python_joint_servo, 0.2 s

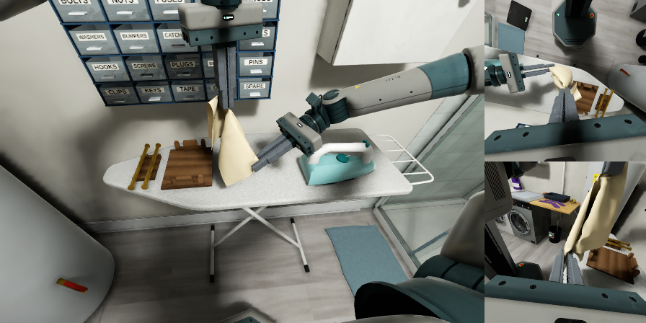R joints -52 122 32 118 -1 43 -106, 469 -169 1050, -12 89 -45, 99 13 -2, 7. L joints 117 1 -83 83 -65 100 -85, 515 -112 1219, 2 1 -100, -17 99 0, 2. Torso joints 695. Base. Camera 134 -28 1423, 68 -21 -71, -30 -95 0
right.servo_j([-0.912, 2.130, 0.554, 2.065, -0.025, 0.748, -1.849])
right.gripper.move(0.007)
left.servo_j([2.043, 0.020, -1.451, 1.451, -1.140, 1.745, -1.477])
left.gripper.move(0.002)
torso.move(0.695)
base.move(0.000, 0.000, 0.000)

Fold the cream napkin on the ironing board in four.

right.servo_j([-0.683, 2.194, 0.349, 2.121, -0.164, 0.692, -1.670])
left.servo_j([2.006, 0.028, -1.469, 1.493, -1.147, 1.704, -1.407])
left.gripper.move(0.003)
